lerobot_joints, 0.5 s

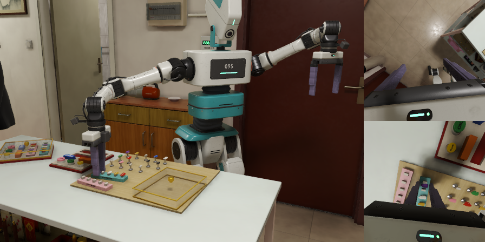R joints -28 74 31 74 76 -88 110, 295 -682 35, 0 0 -100, -72 69 0, 32. L joints 124 34 -111 75 -63 97 -143, 521 235 313, 0 0 -100, 0 -100 0, 128. Torso joints 358. Base. Camera 1497 -923 538, -87 43 -25, 44 90 0
{"right_j1.pos": -27.7, "right_j2.pos": 73.8, "right_j3.pos": 31.1, "right_j4.pos": 73.7, "right_j5.pos": 75.6, "right_j6.pos": -88.3, "right_j7.pos": 109.6, "right_grip.pos": 25, "left_j1.pos": 124.3, "left_j2.pos": 34.4, "left_j3.pos": -110.9, "left_j4.pos": 75.3, "left_j5.pos": -63.1, "left_j6.pos": 96.8, "left_j7.pos": -142.6, "left_grip.pos": 100, "t1.pos": 358.0, "forward.pos": 0.0, "left.pos": 0.0, "turn_left.pos": 0.0}

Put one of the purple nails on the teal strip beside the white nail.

{"right_j1.pos": -27.7, "right_j2.pos": 73.8, "right_j3.pos": 31.2, "right_j4.pos": 73.8, "right_j5.pos": 75.5, "right_j6.pos": -88.4, "right_j7.pos": 109.5, "right_grip.pos": 17, "left_j1.pos": 124.3, "left_j2.pos": 34.3, "left_j3.pos": -110.9, "left_j4.pos": 75.3, "left_j5.pos": -63.1, "left_j6.pos": 96.8, "left_j7.pos": -142.6, "left_grip.pos": 100, "t1.pos": 357.9, "forward.pos": -0.1, "left.pos": 0.0, "turn_left.pos": 0.0}
